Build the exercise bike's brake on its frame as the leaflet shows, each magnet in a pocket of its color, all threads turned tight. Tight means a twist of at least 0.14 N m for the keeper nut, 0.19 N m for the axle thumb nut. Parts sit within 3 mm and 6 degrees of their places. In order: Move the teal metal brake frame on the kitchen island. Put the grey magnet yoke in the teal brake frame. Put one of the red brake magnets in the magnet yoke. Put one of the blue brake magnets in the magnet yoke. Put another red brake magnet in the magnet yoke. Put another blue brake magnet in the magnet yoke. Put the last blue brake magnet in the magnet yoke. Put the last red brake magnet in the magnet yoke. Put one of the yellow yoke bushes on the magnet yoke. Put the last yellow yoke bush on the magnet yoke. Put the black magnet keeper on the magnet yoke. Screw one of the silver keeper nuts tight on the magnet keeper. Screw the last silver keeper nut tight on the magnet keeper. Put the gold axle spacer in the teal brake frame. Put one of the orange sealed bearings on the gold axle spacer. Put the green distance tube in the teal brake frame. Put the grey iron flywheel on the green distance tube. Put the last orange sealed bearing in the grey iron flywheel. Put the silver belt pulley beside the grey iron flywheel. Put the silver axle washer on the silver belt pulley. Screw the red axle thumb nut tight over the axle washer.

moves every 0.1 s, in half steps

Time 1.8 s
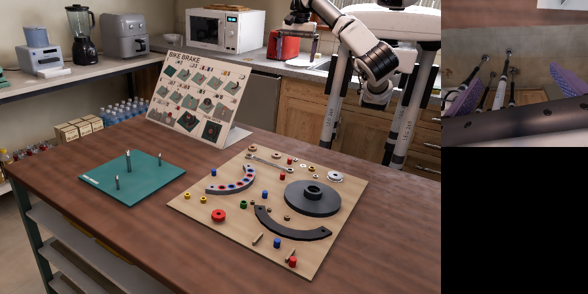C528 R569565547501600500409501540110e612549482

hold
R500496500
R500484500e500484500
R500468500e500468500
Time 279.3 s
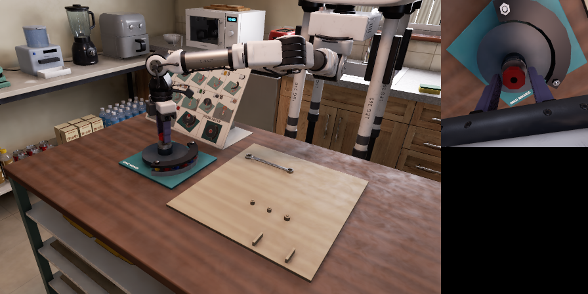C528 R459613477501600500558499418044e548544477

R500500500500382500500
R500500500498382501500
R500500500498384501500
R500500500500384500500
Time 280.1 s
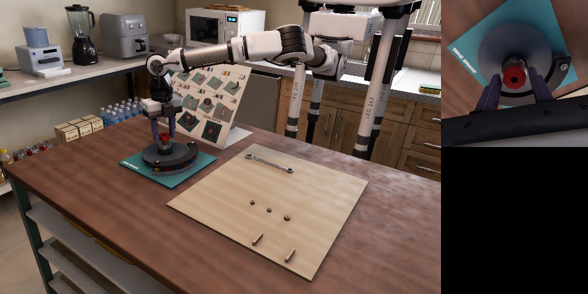C528 R459613477501600500574499567044e547539480

R500500500500430500460
R500500500500472500460
hold
R500500500500500500460
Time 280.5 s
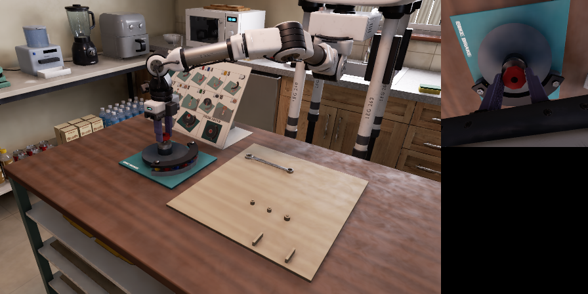C528 R459613477501600500549500587035e547537481

hold
hold
hold
R500500500500548500500
R500500500500596500500
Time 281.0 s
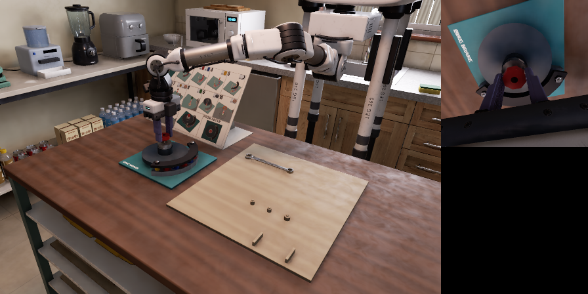C528 R459613477501600500568500574034e547538481

R500500500500616500500
R500500500500616500500
R500500500500616500500
R500500500500616500500
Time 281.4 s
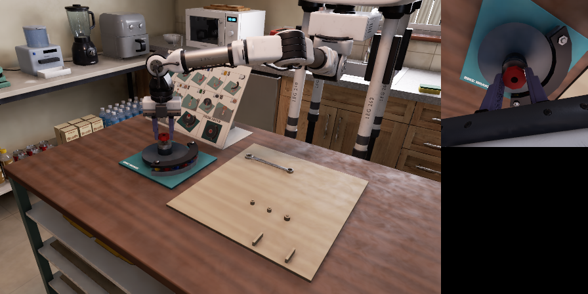C528 R459613477501600500600499499034e548542478

R500500500500616500500
R500500500500616500500
R502500499500616500500
R502500499500616500500
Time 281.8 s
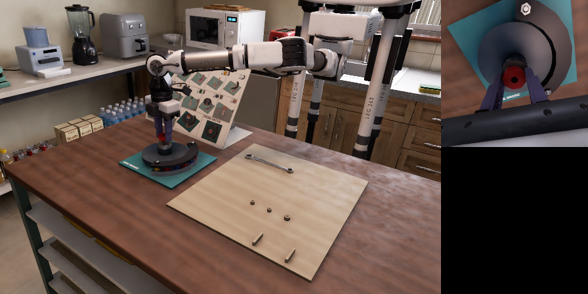C528 R458613477500600500566500425034e548545477

R502500499499616498500
R502500499499618498500
R502500499500618500500
R502500499500616500500
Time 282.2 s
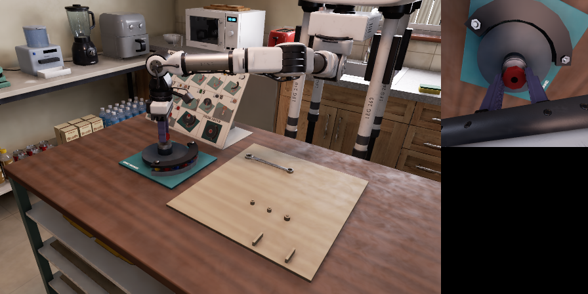C528 R458613477500600500487500401034e549549475

R502500499499616498500
R502500499500616500500
R502500499500616500500
R501500497499616498500
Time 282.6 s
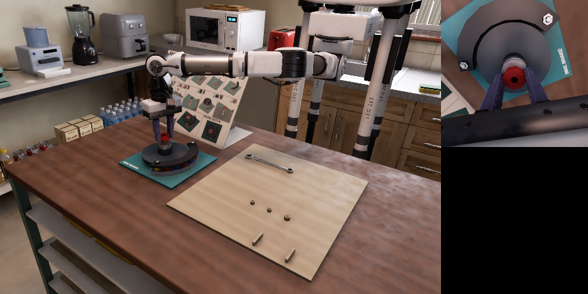C528 R458613477501600500417501444034e549551475

R501500497500618500500
R501500497500618500500
R501500497498616501500
R501500497498616501500
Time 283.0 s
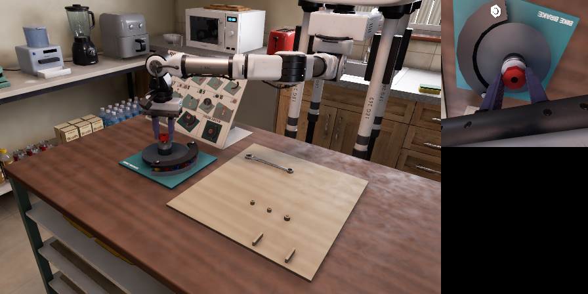C528 R459613477501600500403501525034e549554474

R501500497500616500500
R501500497500616500500
R501500497500616500500
R501500497500608500510
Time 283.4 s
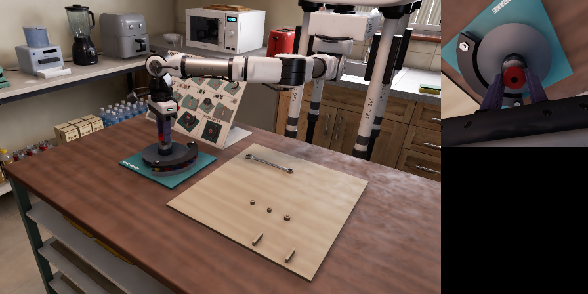C528 R459613477501600500454500589034e548556474

R501500497500570500500
R501500497500528500500
hold
hold
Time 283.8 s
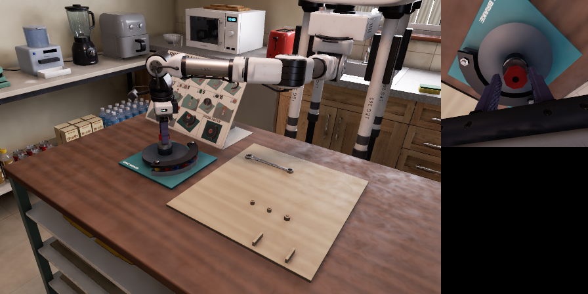C528 R459613477501600500474500597044e549556474

hold
hold
hold
hold
R498500501500452500500
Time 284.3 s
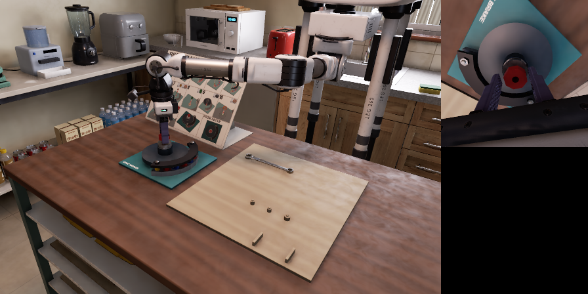C528 R459613477501600500471500596044e549556474

R498500501500406500500
R500500500500386500500
R500500500500384500500
R500500500500382500500
